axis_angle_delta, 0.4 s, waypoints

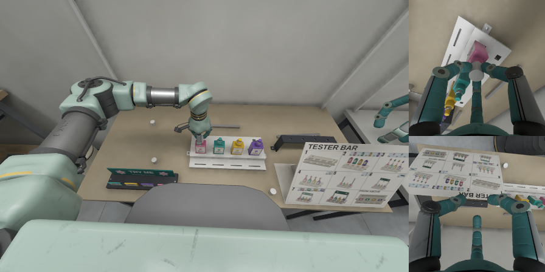R 333 -460 1219, -1 0 -100, 42 91 -1, 44, tips 0 -30 147, 26 15 146, -26 16 147. L 469 36 971, 1 0 -100, 50 86 0, 20, tips 0 17 146, 15 -9 145, -17 -10 145. Base. Head 2 54. Camera 96 0 1511, 58 3 -81, 4 -100 0

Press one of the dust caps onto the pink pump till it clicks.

right position: 0.1 0.0 0.0; index: 0.0 0.0 0.0; middle: 0.0 0.0 0.0
left position: 0.0 0.0 0.3; rotation: 0.55 0.83 -0.03 0.3; gripper: 0.5; thumb: 0.0 -1.4 -0.7; index: -1.8 1.1 -1.1; middle: 1.7 1.0 -1.0
base: 0.0 0.0 0.0
